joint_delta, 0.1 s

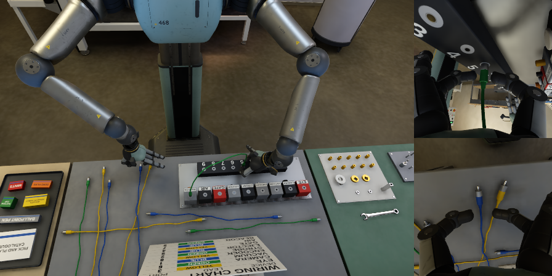R joints 69 42 -111 100 -54 -20 54, 428 -204 45, 1 6 -100, 0 100 6, 28, tips 0 -24 129, 23 101 131, 0 22 131, -23 101 131. L joints 76 37 -125 67 -46 38 -89, 466 251 55, -34 -44 -83, 82 -57 -3, 21, tips 0 21 129, 23 -85 142, 0 -17 130, -23 -91 139. Torso joints 850. Base. Camera 979 -16 1049, -55 10 -83, 10 99 5

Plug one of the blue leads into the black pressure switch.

R500500500500500500500499t500500500i500503497m500500500r500503498 L500500500501500500500505t500501500i500487491m500497500r500491493 B500500500
